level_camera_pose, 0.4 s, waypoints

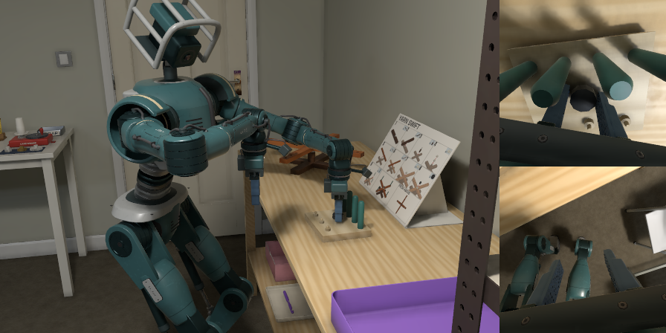R 1 487 1258, 0 100 1, -3 1 -100, 58. L 253 619 1414, 0 100 0, -14 0 -99, 37. Base. Camera 659, -1 31 95, 100 3 0
R500622565500600501497501400058 L563655603500600500486500401037 B500500500

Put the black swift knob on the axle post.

R500622564 L563654603500600500486500401000
